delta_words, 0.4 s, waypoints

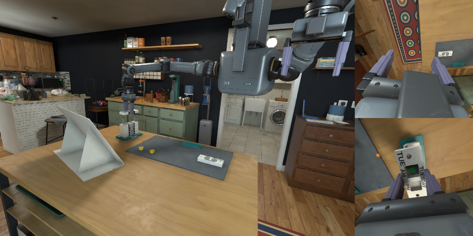R -339 230 1147, 0 100 0, -84 0 55, 50. L 336 -38 432, 0 100 0, -73 0 69, 94. Base. Camera 432, 1 23 97, 100 -5 0

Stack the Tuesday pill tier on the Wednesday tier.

R left 3 down 3 away 1 tipaway 0 close 10 L right 0 B500500500
